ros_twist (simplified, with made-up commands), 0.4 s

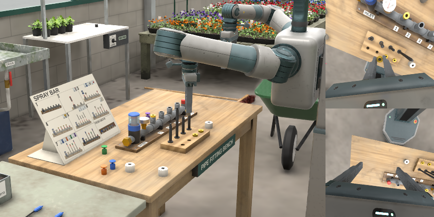R 440 -281 269, 0 0 -100, 0 100 0, 128. L 458 178 162, 0 0 -100, 50 -86 1, 23. Base. Camera -355 2110 842, 41 -86 -31, -90 -44 0

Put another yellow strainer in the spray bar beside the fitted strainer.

right_twist: {linear: {x: 0.001, y: -0.001, z: 0.000}, angular: {x: 0.00, y: 0.00, z: 0.00}}
right_gripper: {position: 0.128}
left_twist: {linear: {x: 0.192, y: -0.126, z: 0.022}, angular: {x: 0.00, y: 0.00, z: 0.00}}
left_gripper: {position: 0.000}
cmd_vel: {linear: {x: 0.000, y: 0.000}, angular: {z: 0.000}}
